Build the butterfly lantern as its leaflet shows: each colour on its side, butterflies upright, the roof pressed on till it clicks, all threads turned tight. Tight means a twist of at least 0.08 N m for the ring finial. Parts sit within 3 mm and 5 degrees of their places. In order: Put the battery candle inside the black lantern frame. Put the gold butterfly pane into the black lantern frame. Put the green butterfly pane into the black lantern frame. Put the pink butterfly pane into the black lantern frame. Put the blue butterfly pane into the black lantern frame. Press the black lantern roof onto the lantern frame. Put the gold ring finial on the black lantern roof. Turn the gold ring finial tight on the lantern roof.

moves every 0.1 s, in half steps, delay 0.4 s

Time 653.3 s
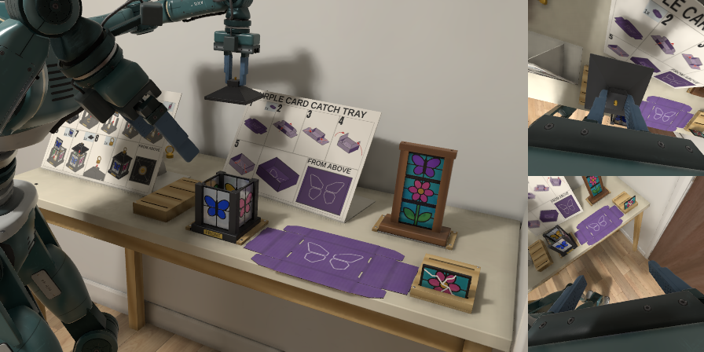C520 R471546409550577540562501421110e406565363 L482558582500600500592500460031e416519612

L462500401500502500500
L464504402
L466522406499504502500
L467544417
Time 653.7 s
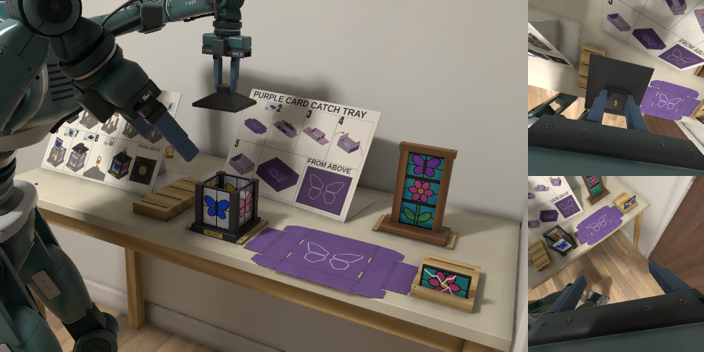C520 R471546409550577540562501421110e406565363 L476558560500600500591500459031e421518609

L478572443500502500500
L489592469500502500500
L495600486
L498596496498502499500
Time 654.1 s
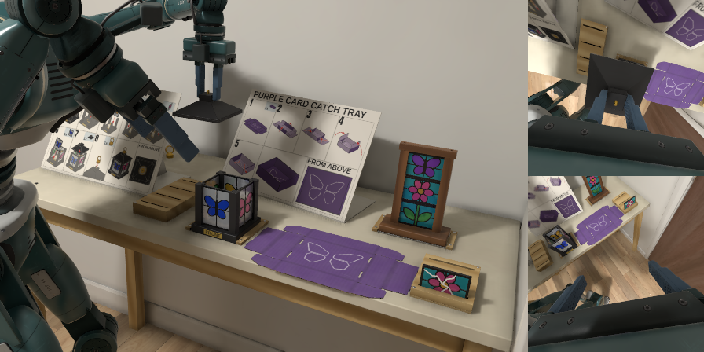C520 R471546409550577540562501421110e406565363 L468560538500600500590500457031e429515602

L500574500e503528500
L500550503
L502524501
hold
